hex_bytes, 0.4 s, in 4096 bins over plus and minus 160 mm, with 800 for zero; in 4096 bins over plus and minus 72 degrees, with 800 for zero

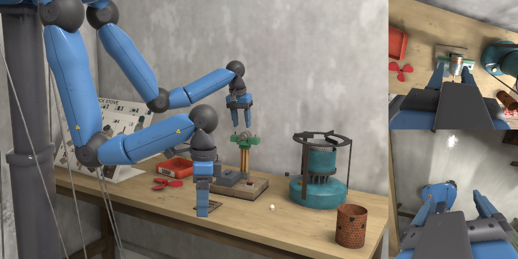R 24 457 1067, 0 100 0, -4 0 -100, 94. L 195 399 1746, 16 98 14, 86 -7 -50, 44. Base. Camera 666, 0 24 97, 100 0 0

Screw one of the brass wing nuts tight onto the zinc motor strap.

8008008008008008000009B13788B675D91286B934800800800
